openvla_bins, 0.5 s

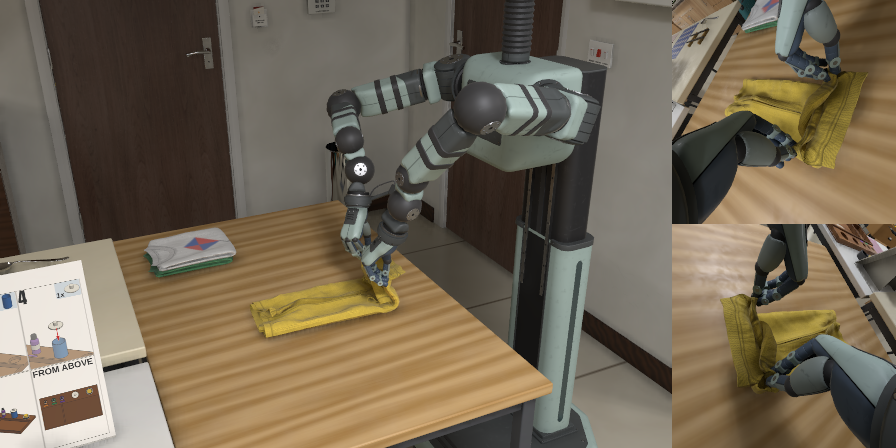R 72 72 1663, 34 80 50, -55 60 -58, 0, tips 14 30 105, 18 42 106, 7 42 105, -11 39 102. L 109 118 1555, 33 80 50, 94 -24 -24, 0, tips 12 -39 104, 19 -46 106, 4 -38 103, -11 -38 102. Base. Camera 832, -3 -91 -41

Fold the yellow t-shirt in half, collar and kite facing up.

127 128 127 128 128 128 1 128 128 128 128 128 128 128 128 128 128 128 128 127 128 127 128 128 127 0 128 128 128 128 128 128 128 128 128 128 128 128 128 128 128
